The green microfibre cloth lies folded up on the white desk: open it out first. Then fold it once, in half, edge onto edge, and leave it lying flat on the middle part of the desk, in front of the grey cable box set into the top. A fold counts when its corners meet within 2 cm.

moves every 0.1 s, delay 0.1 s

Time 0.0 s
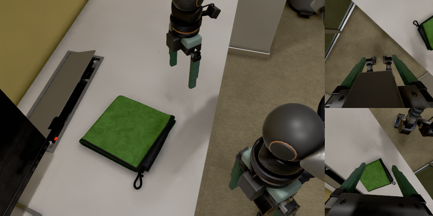C552 R513656397501600501551500414080e557584452 L540640305500600500449500586080e601590269

hold
R500503500 L500503500
R500510500e500509500 L500510500e500509500
R500518500e500518500 L500518500e500518500
R500521500e500522500 L500521500e500522500
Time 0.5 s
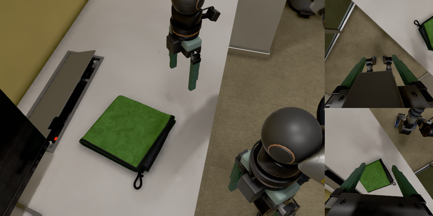C552 R513659397501600501551500414080e557586452 L540643305500600500449500586080e601592269

R500518500e501520500 L500518500e500520501
R500511500e501514500 L500511500e500513500
hold
hold
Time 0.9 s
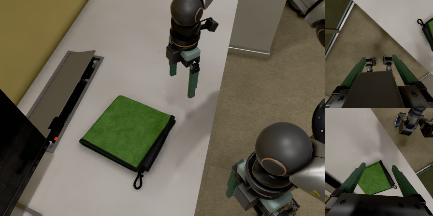C552 R513665397501600501551500414080e557594452 L540649305500600500449500586080e601600269

hold
hold
hold
R500501500
R499501500500500501500
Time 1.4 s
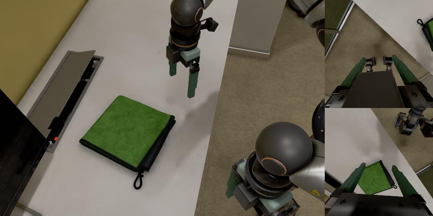C552 R513665397501600501551500414080e557594452 L540649305500600500449500586080e601600269

R496501499499501502500
R493502497497501503500
R490503496496501505500e502502503
R487503495495502507500e503501503
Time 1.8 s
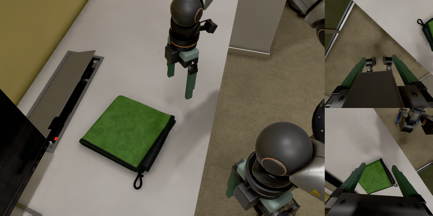C552 R511666397497600498551499414080e557595453 L540649305500600500449500586080e601600269

R484502494494502508500e503503504
R481502492493502510500e503506505
R478502491492502511500e503507506
R477500489490502512500e504507506
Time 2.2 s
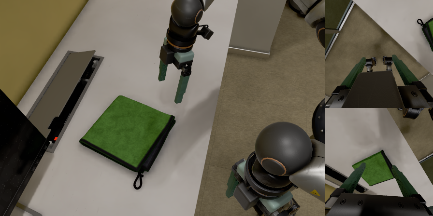C552 R504667393484598489548498412080e558596454 L540649305500600500449500586080e601600269

R475498488489501513500e505510508
R475496485488501515500e504511507
R475494483487500516500e504512507
R475490481486499516500e504512507
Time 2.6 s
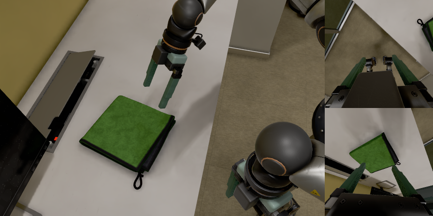C552 R492666386463588470548491413080e560601458 L540649305500600500449500586080e601600269

R477486478484498516500e504514507
R480483475483497517500e504515507
R484479473482496518500e504514506
R488475471480494518500e503515505
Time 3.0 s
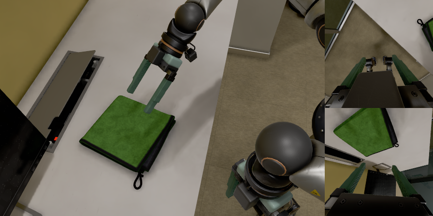C552 R484659376445566448555482419080e562607461 L540649305500600500449500586080e601600269

R494470468479492518500e503516505
R500466467479490519500e501519503
R507463468479488519500e501520503
R514459469479486521500e500522503
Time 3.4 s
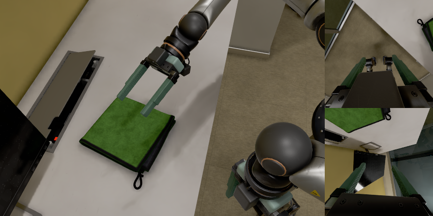C552 R483647364441535427569475432080e562612462 L540649305500600500449500586080e601600269

R521458470480483524500
R527460474483481527500
R533466478487480529500e495523496
R535476482491481531500e493523493
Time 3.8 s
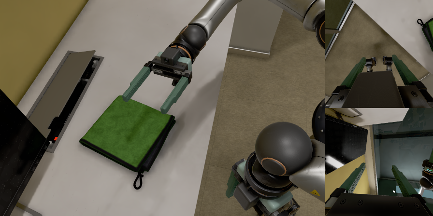C552 R493630352458493409590488459080e562622462 L540649305500600500449500586080e601600269

R535487483496482533500e491522491
R532501485501483533500e489518489
R531511486505484533500e488517487
R529521486507484532500e488514487
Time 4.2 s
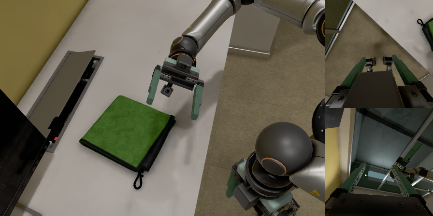C552 R508626345492476403593532484080e558631458 L540649305500600500449500586080e601600269

R528531486509484531500e486512485
R525537488511483530500e486510484
R523543491514483529500e486509483 L500500500
R521549494516482528500e485506482
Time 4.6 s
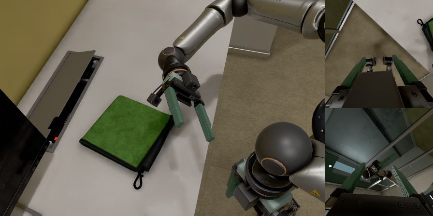C552 R520639340525493403569571512080e553636452 L540649305500600500449500586080e601600269

R517552497517481527500e484500482
R512550502517482527500
R507549507517482528500
R501547511517481527500e487495484
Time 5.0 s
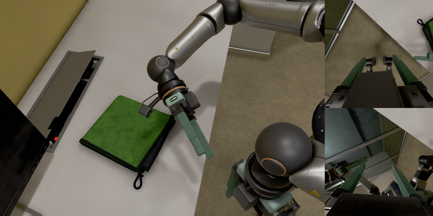C552 R527661340546529416528585545080e547637444 L540649305500600500449500586080e601600269

R495543515518480527500e486490483
R490536519517480528500e488487486
R485530522516481528500e490488488
R481523523515481527500e492488490
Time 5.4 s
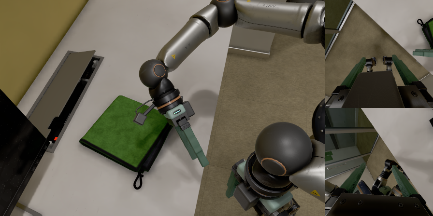C552 R523680349546570445472570566080e540633436 L540649305500600500449500586080e601600269

R477516524514481525500e492486490
R475510524513481524500e492485490
R474505523513482522500e494485492
R474501522512483520500e495487493
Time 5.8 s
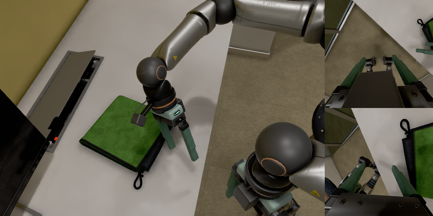C552 R513685358531590469436544563080e538628433 L540649305500600500449500586080e601600269

R475498520512485517500e496487494
R477496519511487515500e497486496
R479494516509489513500
R483493514508491511500
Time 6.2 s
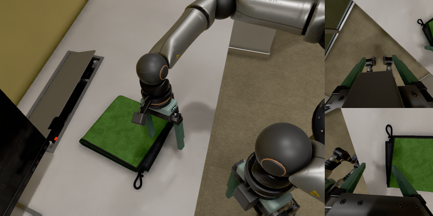C552 R503683366512599489416516552080e536622431 L540649305500600500449500586080e601600269

R486494511507493508500
R489495509506494506500
R492496506504496504500
R496497503502498502500
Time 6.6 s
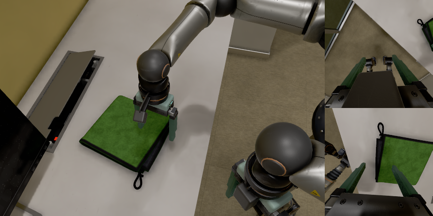C552 R497681371501600499410502543080e536620430 L540649305500600500449500586080e601600269

R498499501
hold
hold
R503508502500500500494
R507516504500499500483
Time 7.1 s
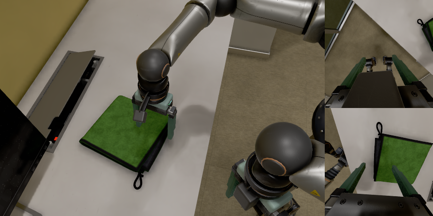C552 R496681371500600500409500542080e536620430 L540649305500600500449500586080e601600269

R511524505500498501500
R512528506500497501493e505506510
R509528505e503504506
R505523503500499500500
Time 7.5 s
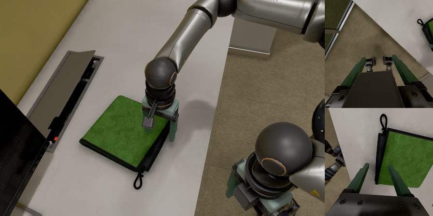C552 R500691374500600500408500539059e538622434 L540649305500600500449500586080e601600269

R502518501
R501515501
R500509500
hold
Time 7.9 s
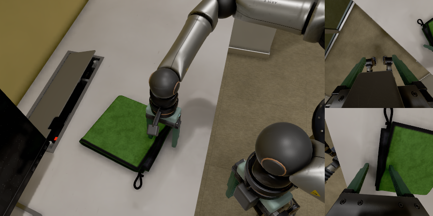C552 R501698374499600500408499539059e538624434 L540649305500600500449500586080e601600269

hold
R501501500
R501498501500500499490
R500499501
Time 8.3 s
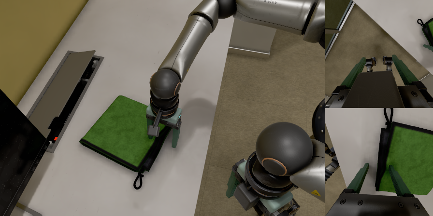C552 R501698374499600500408499539060e538624434 L540649305500600500449500586080e601600269

hold
hold
hold
R500501500500500499490
hold
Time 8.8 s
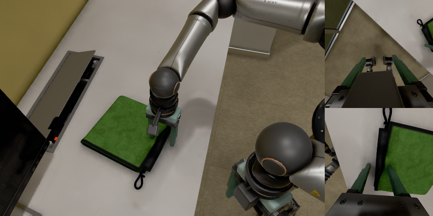C552 R501697374499600500408499539045e538624434 L540649305500600500449500586080e601600269

hold
hold
R500501500500500500490
hold
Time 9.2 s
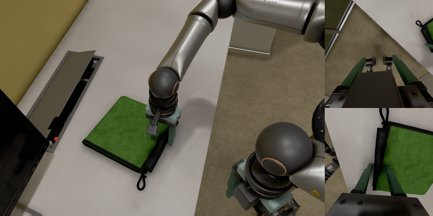C552 R501697374500600500408499539040e538624434 L540649305500600500449500586080e601600269

R499500500
hold
R500501500500500500490
R499501500
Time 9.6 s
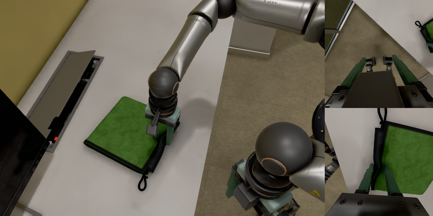C552 R501697374499600500408499539030e538624433 L540649305500600500449500586080e601600269

R500501501500500499497
hold
R500501500
hold
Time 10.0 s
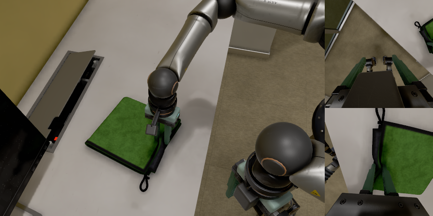C552 R501697374500600500408500539018e538624433 L540649305500600500449500586080e601600269

R500501500500500500491
hold
R499501500
hold
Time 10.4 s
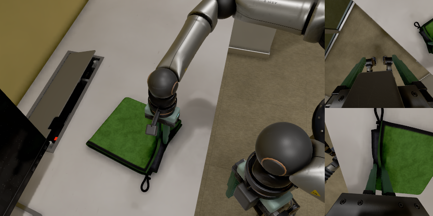C552 R501697374500600501408500539010e538624433 L540649305500600500449500586080e601600269

R500501500500500500495
R500501501500500500495
R499501501
hold
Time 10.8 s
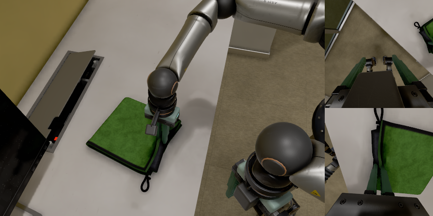C552 R500697374500600500408500539007e538624433 L540649305500600500449500586080e601600269

hold
hold
R499495501
R497485501
R496478502
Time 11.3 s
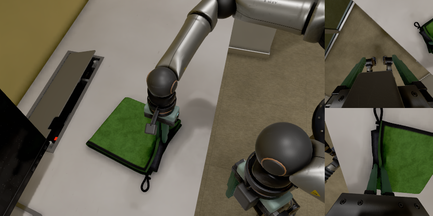C552 R500696375500600501408500539007e538624433 L540649305500600500449500586080e601600269

R495476502
R497483501
R498492500
R500498500
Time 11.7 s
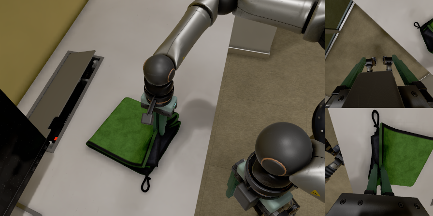C552 R499688375500600500408500539007e538621434 L540649305500600500449500586080e601600269

hold
hold
hold
R499492501500499502500
R499481502499499503500
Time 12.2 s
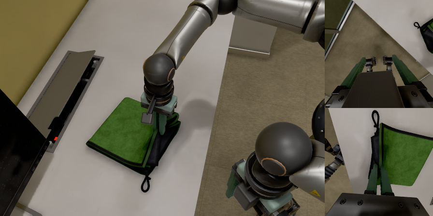C552 R499687375500600501408500539007e538621434 L540649305500600500449500586080e601600269

R498466503499498505500
R497455504499498507500
R497447504499498509500
R499446504499497509500
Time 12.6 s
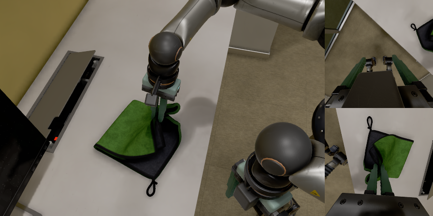C552 R497668377489599498407490536007e540616438 L540649305500600500449500586080e601600269

R501446504499497509500
R505446504499497509500e507484508
R511448503499497510500
R517450501498497510500
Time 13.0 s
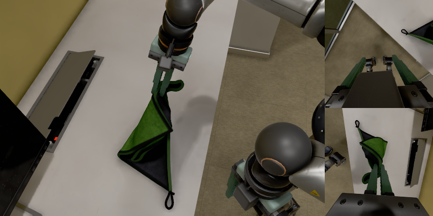C552 R499645378475597495408478532007e543610442 L540649305500600500449500586080e601600269

R523452501498498509500
R528454500498498509500
R532458499497498509500
R535460499497498509500
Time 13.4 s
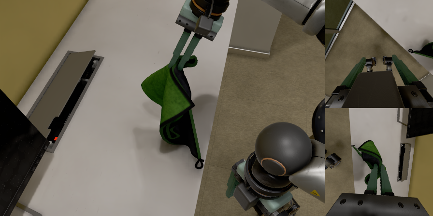C552 R511625378462592490411466530007e546606445 L540649305500600500449500586080e601600269

R536461499497498508500
R537461498498498508500e506479500
R535463497498498508500e511473502
R532466498498498508500e513474503
